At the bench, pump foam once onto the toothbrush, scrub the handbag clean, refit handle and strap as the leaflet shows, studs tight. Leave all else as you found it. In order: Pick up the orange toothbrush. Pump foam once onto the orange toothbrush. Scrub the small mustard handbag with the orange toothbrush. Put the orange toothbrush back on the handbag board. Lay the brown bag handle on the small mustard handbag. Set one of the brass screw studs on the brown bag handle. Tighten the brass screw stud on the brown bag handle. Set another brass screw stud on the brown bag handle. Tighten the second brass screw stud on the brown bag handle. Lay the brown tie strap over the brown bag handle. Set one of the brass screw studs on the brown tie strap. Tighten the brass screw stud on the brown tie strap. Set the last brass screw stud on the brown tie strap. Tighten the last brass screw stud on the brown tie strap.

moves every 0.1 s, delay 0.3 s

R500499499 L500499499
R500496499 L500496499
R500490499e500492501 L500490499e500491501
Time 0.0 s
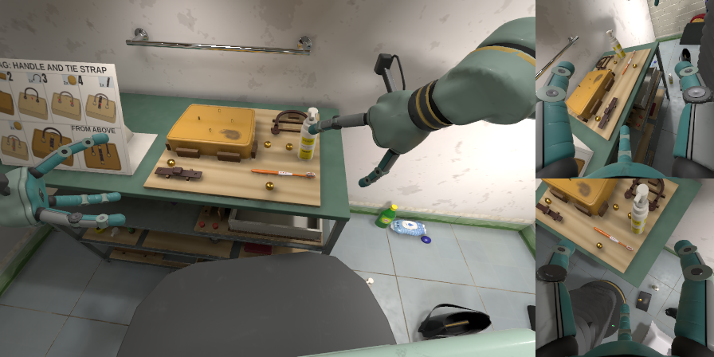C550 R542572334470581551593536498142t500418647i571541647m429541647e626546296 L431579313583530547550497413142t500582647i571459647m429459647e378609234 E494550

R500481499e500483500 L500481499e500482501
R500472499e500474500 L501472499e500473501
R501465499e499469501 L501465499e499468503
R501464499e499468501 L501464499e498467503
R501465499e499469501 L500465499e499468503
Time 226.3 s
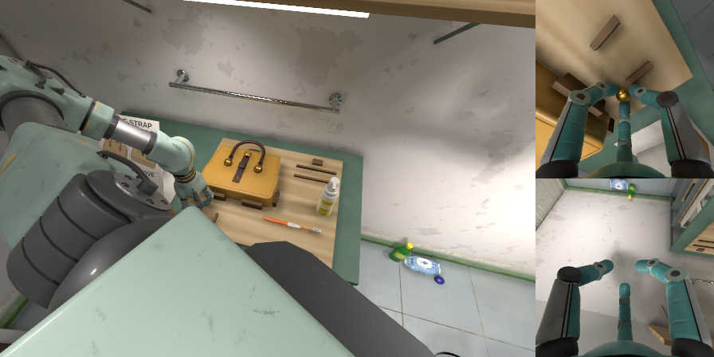C553 R629567267531579553424487564037t500473647i523513646m477513646e629556178 L441667353500600500453500412020t500515647i517490646m484490647e396555339 E542553

L499493499
L500483499
L504471502500494500500
L513461506500485500500
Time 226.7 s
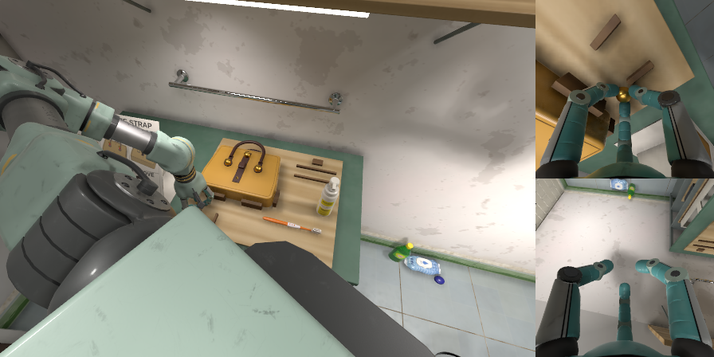C553 R629567267531579553424487564037t500473647i523513646m477513646e629556178 L441667353500600500453500412018t500515646i516491646m485491646e396555338 E542553

L525456512500471500500
L536456517500458500500
L544458521499448500500
L550462524499442500500
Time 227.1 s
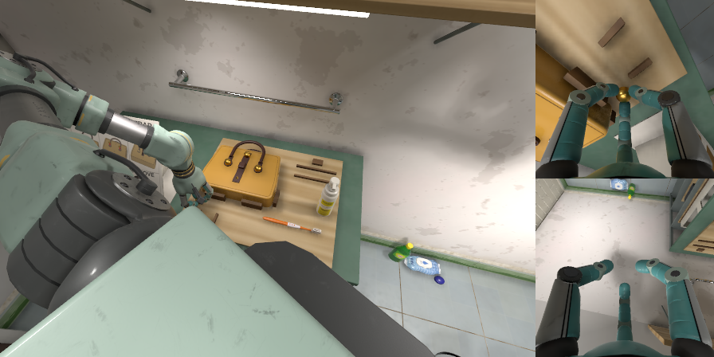C553 R629567267531579553424487564037t500473647i523513646m477513646e629556178 L442660354500600500457500409018t500515646i516491646m485491646e395551337 E542553

L552467526499439500500i491503496m509504496
L553473526500438500500e530531524
L547483523500444500500e532530523
L538494518500455500500
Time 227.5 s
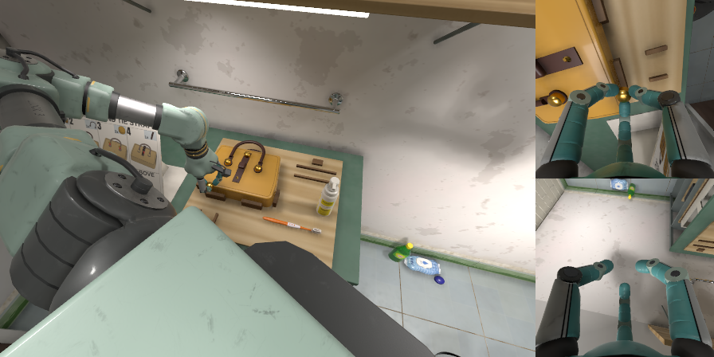C553 R630567267531579553424487564037t500473647i523513646m477513646e629556178 L454647360500600500506500400018t500515646i516491646m485491646e397553340 E542553

L525502512500469500500
L514504506
hold
L501499499501498500500
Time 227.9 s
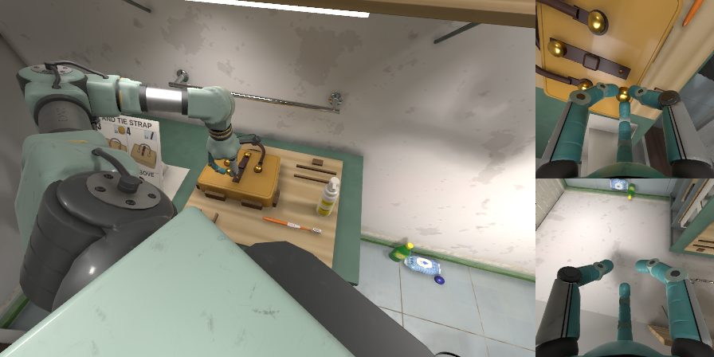C553 R629568267531579553424487564037t500473647i523513646m477513646e629556178 L471641368500600499567499425018t500515646i516491646m485491646e407564347 E542553

hold
hold
Lt500496498m509503496
hold
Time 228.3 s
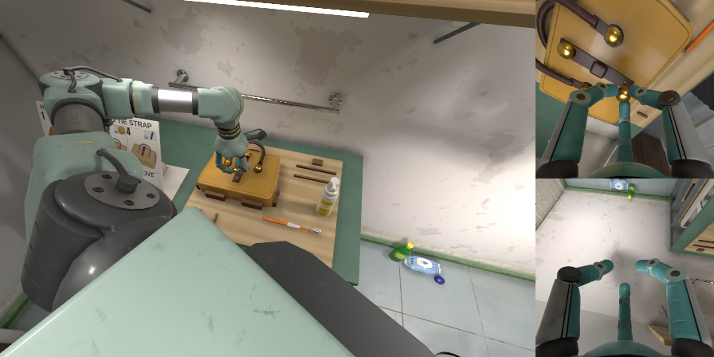C553 R629567267531579553424487564037t500473647i523513646m477513646e629556178 L473642369500600499574499433018t500515646i516491646m485491646e408565348 E542553

hold
L499503499
L499507498
L499511498
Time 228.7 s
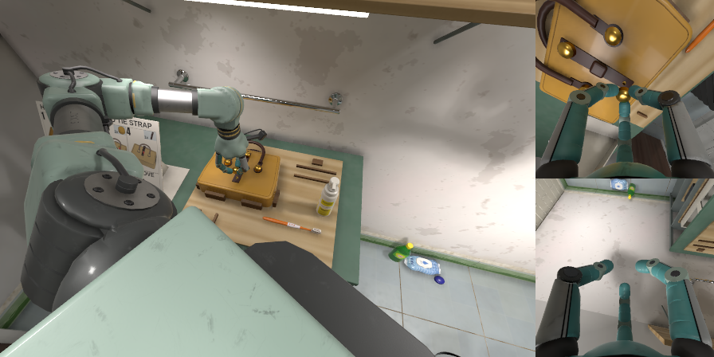C553 R629568267531579553424487564037t500473647i523513646m477513646e629556178 L473642369500600500574500433018t500515646i516491646m485491646e408565348 E542553

L500513498
L500513499
L500511499
L499508499
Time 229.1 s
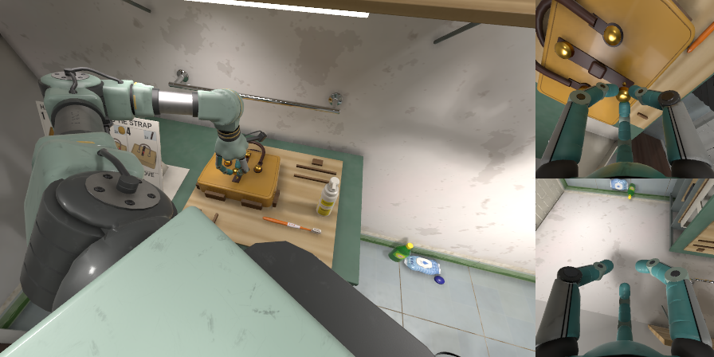C553 R629568267531579553424487564037t500473647i523513646m477513646e629556178 L473644369500600500574500433018t500515646i516491646m485491646e409565348 E542553

L499506499
L499503500
L500502500
hold
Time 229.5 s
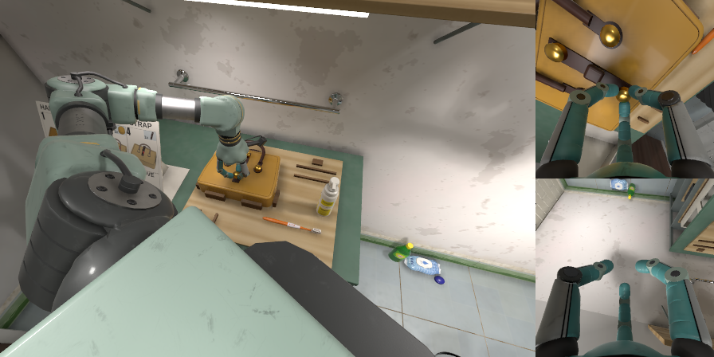C553 R629568267531579553424487564037t500473647i523513646m477513646e629556178 L473649369500600500574500433018t500515646i516491646m485491646e409567348 E542553

L499500499t500497499i490503495
L499500498
L500499497
L501499498
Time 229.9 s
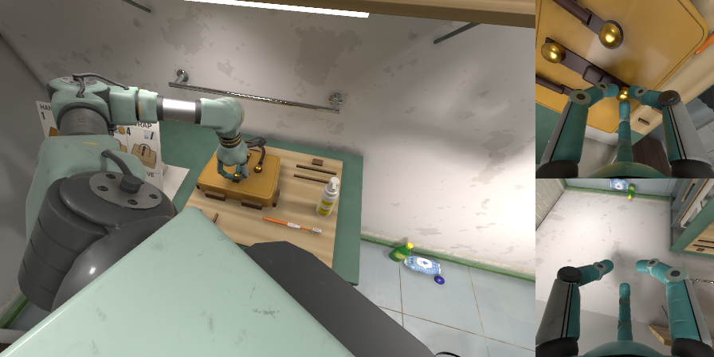C553 R629567267531579553424487564037t500473647i523513646m477513646e629556178 L473650369500600500574500433018t500515646i516491646m485491646e410568348 E542553

L501499499
L500500500
hold
L499501499
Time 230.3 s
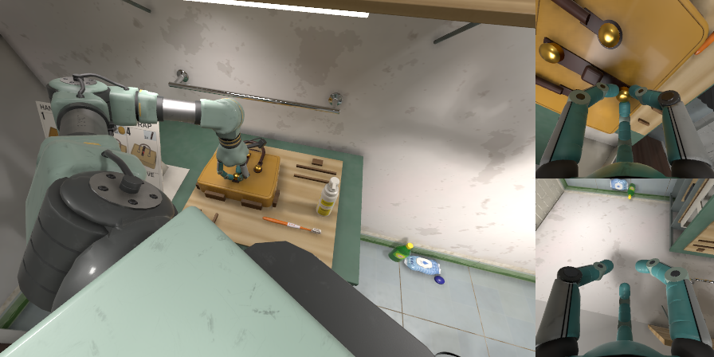C553 R629568267531579553424487564037t500473647i523513646m477513646e629556178 L473650369500600500574500433018t500515646i516491646m485491646e410568348 E542553

hold
hold
hold
hold
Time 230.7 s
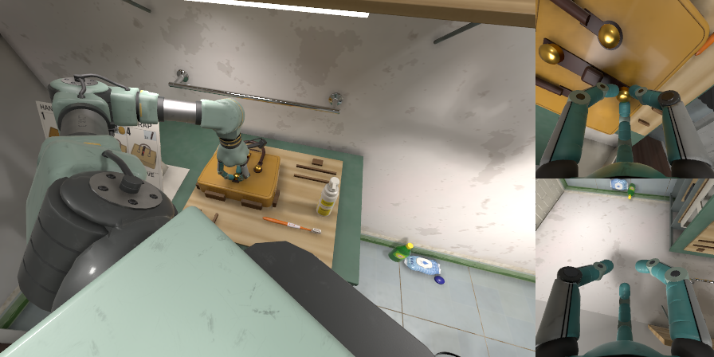C553 R629568267531579553424487564037t500473647i523513646m477513646e629556178 L473650369500600500574500433018t500516646i515491646m485491646e410568348 E542553

hold
hold
L499500500
hold
hold
Li491503497m510502496
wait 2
L498499499500524501500
L498499499500549501500
L498500499500570500500
L498500499500578500500
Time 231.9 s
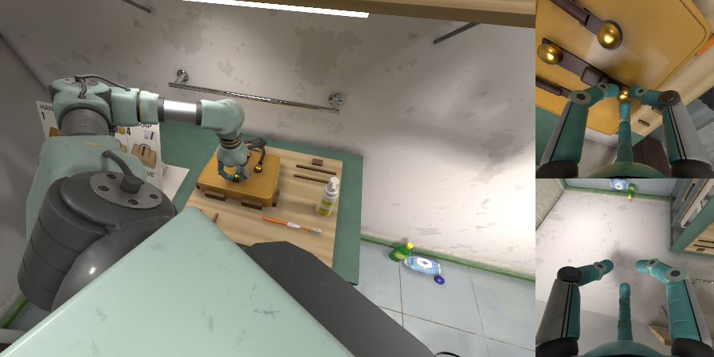C553 R629568267531579553424487564037t500473647i523513646m477513646e629556178 L473651369500600500574500432018t500516646i515491646m485491646e410568348 E542553

L498500500500580500500
L498499500500581500500
L498499500500581500500
L498499500500581500500
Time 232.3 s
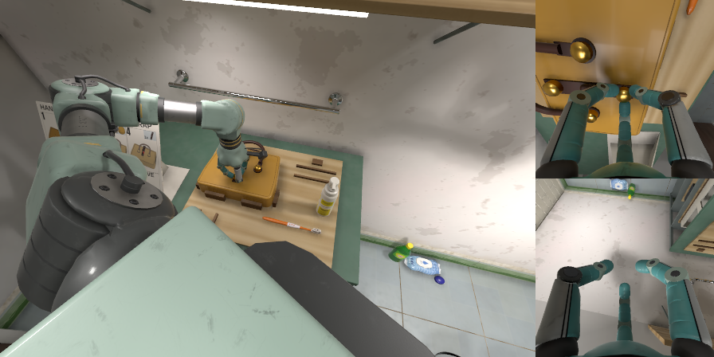C553 R629568267531579553424487564037t500473647i523513646m477513646e628556178 L473651369500600500523500403018t500516646i516491646m485491646e409569348 E542553

L498500500500581500500
L499500500500581500500
L499500500500581500500
L499499500500581500500m509502497
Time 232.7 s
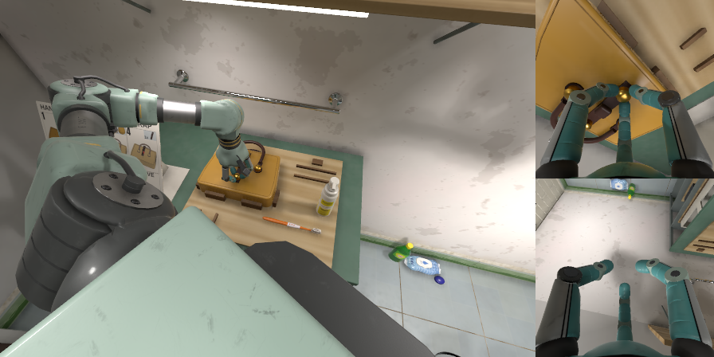C553 R629568267531579553424487564037t500473647i523513646m477513646e629556178 L472651369500600500432500427018t500516646i516491646m485491646e409569347 E542553

L499499500500581500500
L499499500500581500500
L499500500500581500500i491504496
L500500500500581500500
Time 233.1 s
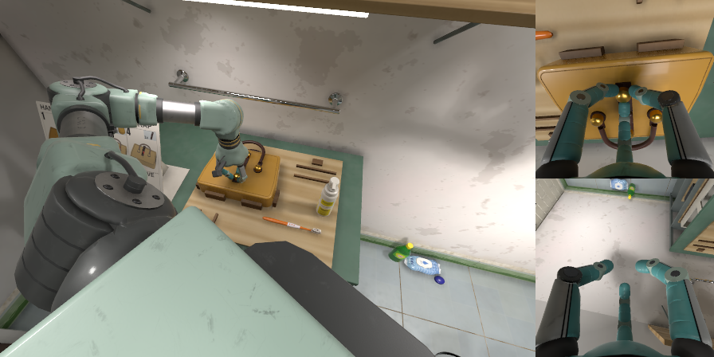C553 R629568267531579553424487564037t500473647i523513646m477513646e629556178 L472651370500600500400500506018t500515646i516491646m485491646e409569347 E542553

L500500500500581500500
L500500499500581500500
L500500499500581500500
L500500499500581500500
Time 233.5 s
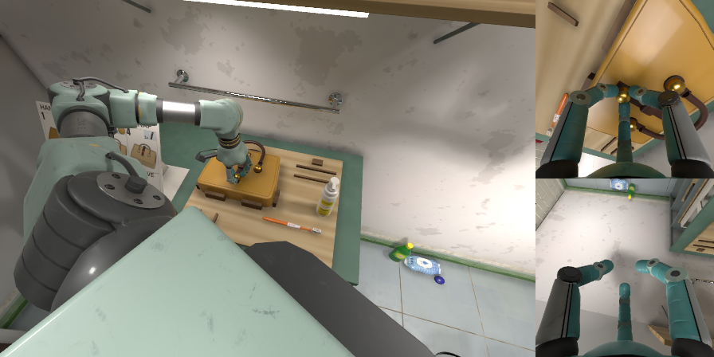C553 R629568267531579553424487564037t500473647i523513646m477513646e629556178 L472651370500600500441500581018t500515646i515490646m485490646e409570347 E542553

L500500499500581500500i491504496m510502496
L499500499501581500500
L499499499501581500500
L499499499501577500500
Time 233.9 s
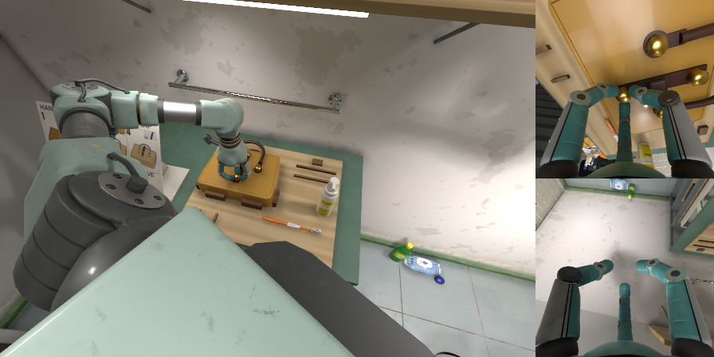C553 R629568267531579553424487564037t500473647i523513646m477513646e629556178 L473651370500600499525501597018t500515646i515491646m484491646e409571347 E542553

L499499499500557500500
L499500499500533500500
hold
hold
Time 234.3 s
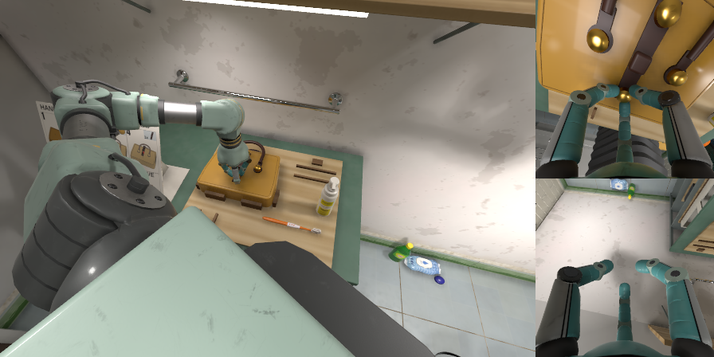C553 R629568267531579553424487564037t500473647i523513646m477513646e628556178 L473651370500600500585500553018t500516646i515491646m484491646e409571347 E542553

hold
hold
Lt500498499i495502498m505501498
L499499500500499500500t500501500i499500500m501500500
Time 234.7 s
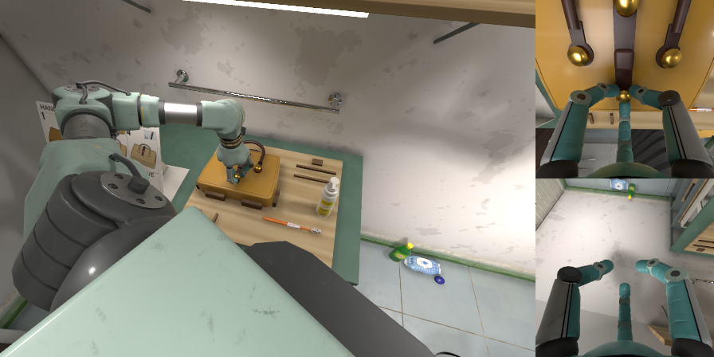C553 R629568267531579553424487564037t500473647i523513646m477513646e628556178 L473651370500600499596500526018t500516646i515491646m485491646e409571347 E542553

L498496500500492500500t500502500i501499500m499499500
L498494500500482500500t500503500i502498500m498498500
L498493500501463500500i502498500m498498500
L499495499501445500500i502499500
L499497499500432500500i501500500
L500498499500426500500t500502500
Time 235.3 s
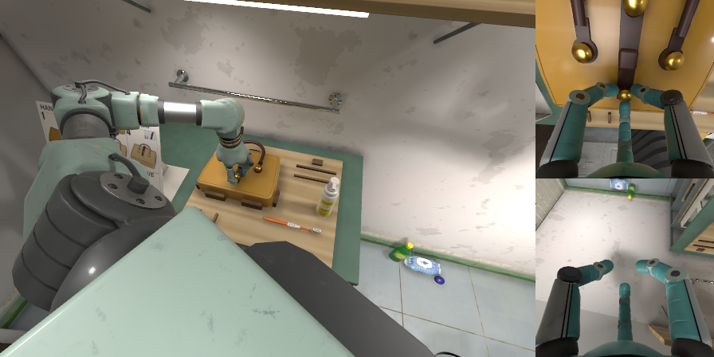C553 R629568267531579553424487564037t500473647i523513646m477513646e629556178 L473650370500600499591501541024t500519647i517490646m482490646e409570347 E542553

L499498499500424500500
L499498499500423500500e502497502
L499499499500423500500
L499499499500423500500i501499500
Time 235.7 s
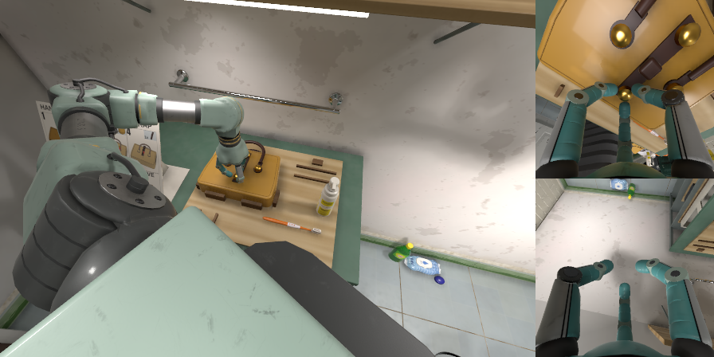C553 R629567267531579553424487564037t500473647i523513646m477513646e629556178 L473649370500600500547500588025t500520647i518490646m482489646e409570347 E542553

L500499499500423500500
L500499499500423500500
L500499498500423500500
L500499498500424500500
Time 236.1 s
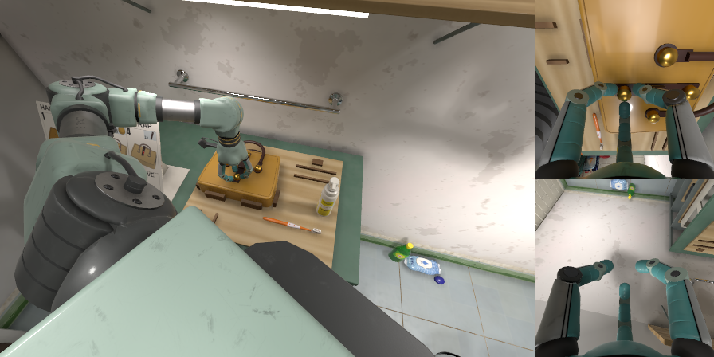C553 R633569264530579554423487563037t500473647i523513646m477513646e633557174 L475651365500600500456500590027t500521647i518489646m482489646e412570341 E542553

L499498498500424500500
L500498499500423500500
L500498499500423500500
L500499499500423500500
